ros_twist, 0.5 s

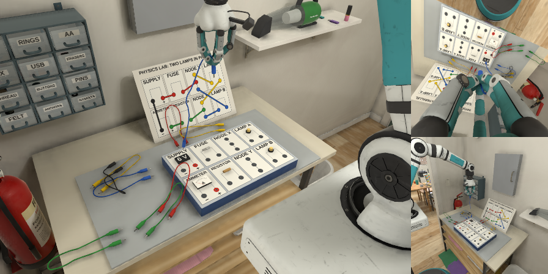R 610 -14 453, 1 0 -100, 54 84 0, 1, tips 0 -8 146, 8 -3 147, 5 8 147, -4 8 147, -7 -2 147. Base. Camera -42 413 811, 66 -41 -63, -52 -85 1

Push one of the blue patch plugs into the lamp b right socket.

twist: {linear: {x: -0.002, y: 0.027, z: -0.137}, angular: {x: 0.00, y: 0.02, z: 0.30}}
gripper: {position: 0.000}
thumb: {thumb_x: 0.000, thumb_y: 0.000, thumb_z: 0.000}
index: {index_x: 0.000, index_y: 0.000, index_z: 0.000}
middle: {middle_x: 0.000, middle_y: 0.000, middle_z: 0.000}
ring: {ring_x: 0.000, ring_y: 0.000, ring_z: 0.000}
little: {little_x: 0.000, little_y: 0.000, little_z: 0.000}
cmd_vel: {linear: {x: 0.000, y: 0.000}, angular: {z: 0.000}}
